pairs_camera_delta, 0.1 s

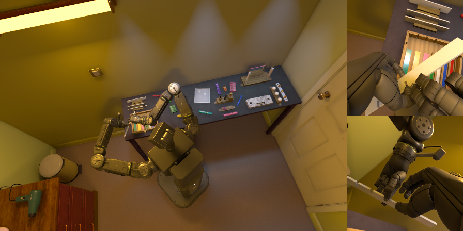R -333 50 1584, -47 17 87, -85 -33 -40, 16, tips 13 26 104, 20 56 105, 6 54 105, -8 34 55, -18 33 49. L -348 77 1620, 84 30 45, 43 15 -89, 11, tips 14 -22 91, 15 -55 91, 5 -37 53, -9 -36 47, -18 -35 42. Base. Camera 1586, -8 -45 -89

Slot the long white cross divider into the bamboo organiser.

R: position x=-7 y=-3 z=+17 rotation rx=-0.5 ry=-0.5 rz=-0.3 grip=-1 thumb thumb_x=+0 thumb_y=+0 thumb_z=+0 index index_x=+0 index_y=-2 index_z=+0 middle middle_x=+0 middle_y=+0 middle_z=+0 ring ring_x=+0 ring_y=+0 ring_z=+1 little little_x=+0 little_y=+0 little_z=+0 | L: position x=+0 y=+0 z=+0 grip=-11 thumb thumb_x=+0 thumb_y=-5 thumb_z=-2 index index_x=+1 index_y=+6 index_z=-2 middle middle_x=+0 middle_y=+0 middle_z=+0 ring ring_x=+0 ring_y=+1 ring_z=+0 little little_x=+0 little_y=+0 little_z=+0 | base forward=+0 left=+0 turn_left=+0.0
